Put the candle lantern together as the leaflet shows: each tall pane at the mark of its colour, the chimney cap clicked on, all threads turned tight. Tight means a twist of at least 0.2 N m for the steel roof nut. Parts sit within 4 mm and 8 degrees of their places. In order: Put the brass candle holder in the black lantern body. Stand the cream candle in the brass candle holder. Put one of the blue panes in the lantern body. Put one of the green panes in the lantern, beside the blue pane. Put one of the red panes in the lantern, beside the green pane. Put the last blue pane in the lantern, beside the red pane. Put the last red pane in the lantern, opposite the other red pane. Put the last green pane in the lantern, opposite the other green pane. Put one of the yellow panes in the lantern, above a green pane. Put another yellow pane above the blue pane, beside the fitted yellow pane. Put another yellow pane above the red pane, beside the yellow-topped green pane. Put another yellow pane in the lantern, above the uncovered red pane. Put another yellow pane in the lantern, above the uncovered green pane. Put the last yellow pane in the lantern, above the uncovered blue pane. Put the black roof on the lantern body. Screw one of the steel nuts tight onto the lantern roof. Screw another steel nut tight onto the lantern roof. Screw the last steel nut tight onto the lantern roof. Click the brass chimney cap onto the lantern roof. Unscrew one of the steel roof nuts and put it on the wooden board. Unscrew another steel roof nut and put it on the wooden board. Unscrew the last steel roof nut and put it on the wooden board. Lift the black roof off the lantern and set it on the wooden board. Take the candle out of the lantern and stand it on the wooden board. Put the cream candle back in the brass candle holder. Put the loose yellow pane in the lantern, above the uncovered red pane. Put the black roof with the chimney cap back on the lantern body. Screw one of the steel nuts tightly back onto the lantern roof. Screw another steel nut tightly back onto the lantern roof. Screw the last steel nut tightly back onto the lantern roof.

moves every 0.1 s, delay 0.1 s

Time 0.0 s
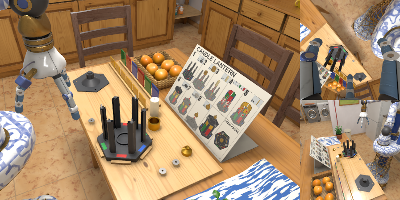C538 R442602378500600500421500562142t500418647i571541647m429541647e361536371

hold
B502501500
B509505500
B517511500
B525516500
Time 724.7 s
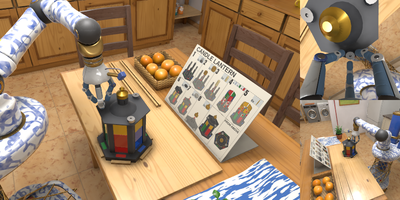C538 R461639426506600502434505425031t500477646i520511647m480511646e404583486

R500500500496448504500t500505498i491495496m508496497e494478489
R501500500497460505500t500501500i497499499m502499499
R501500500499481502500t500506498i492496497m507496497
Rt500499502i504502502m497502502
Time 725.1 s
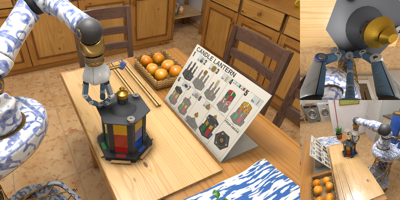C538 R461639426503600501500501400021t500480645i515509645m484509645e401574481

Rt500499501
Rm496502502
hold
hold
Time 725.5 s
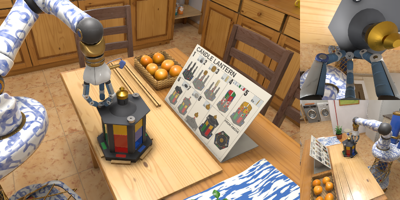C538 R461639426503600501504501400026t500479646i518510646m482511646e400573481

hold
hold
hold
R499500500
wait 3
R500503501
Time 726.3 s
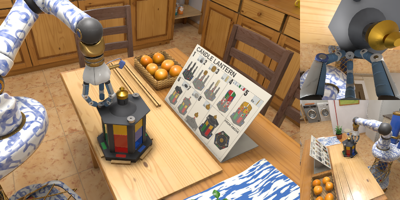C538 R461639426503600501504501400027t500479646i519511647m481511647e400573481

R499507501t500502500i498499500m502499500
R499506500t500502499i496498498m504498498
R500503500t500511495i485491492m515491492
R500502500t500520489i474485482m525485483
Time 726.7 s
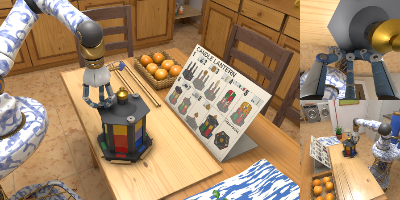C538 R461641426503600501504501400023t500480646i517510646m483510646e400573482

Rt500522488i471484479m528484480
Rt500517492i476488486m523487486
R500500501500501500500t500519490i473487483m525485483
R500500500500506500500t500521488i471486480m528483479e503506503
R500500500500512500500t500523486i468484476m531481475
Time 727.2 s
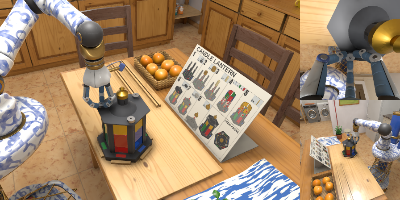C538 R461641426503600501503501400018t500484645i516507645m485509645e400574482

R500500500500515500500i467485476
R499500500501516500500i467487476
R499501500501516501500i467493479m530478475
R500503501501516501500t500516490i469491478m526480478
